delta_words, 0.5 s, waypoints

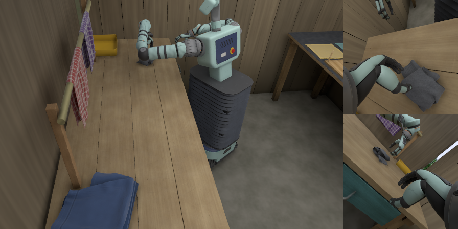R 103 1031 2091, -42 91 -7, -90 -42 -13, 40, tips 13 13 104, 18 66 105, 4 66 105. L -146 1001 1918, -19 93 -32, -49 -37 -79, 41, tips 13 -13 104, 18 -66 106, 4 -66 105. Base. Camera 1893, 2 66 75, 100 -4 0

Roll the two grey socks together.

R right 0 tipaway 0 open 1t500499500i500500500m500500500 L left 12 up 6 near 20 tipaway 10 tipright 6 open 1t500500500i500499499m500500500 B500500499
